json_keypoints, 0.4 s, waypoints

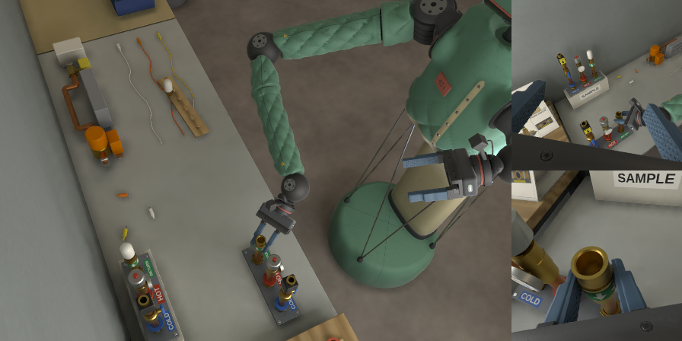R 806 91 149, 73 41 -54, 49 -87 0, 34. L 567 260 660, 82 -42 -38, -55 -75 -37, 110. Base. Camera 1135 554 1523, -27 -44 -86, -90 43 6
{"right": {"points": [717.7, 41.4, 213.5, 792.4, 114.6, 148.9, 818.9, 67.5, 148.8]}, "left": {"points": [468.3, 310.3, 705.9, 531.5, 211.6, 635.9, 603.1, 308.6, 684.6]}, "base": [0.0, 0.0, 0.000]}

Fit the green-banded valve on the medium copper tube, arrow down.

{"right": {"points": [717.2, 39.9, 198.0, 793.9, 108.8, 132.7, 815.7, 70.5, 132.8]}, "left": {"points": [468.2, 310.1, 706.0, 531.4, 211.5, 635.9, 603.0, 308.4, 684.8]}, "base": [-0.1, 0.1, 0.000]}
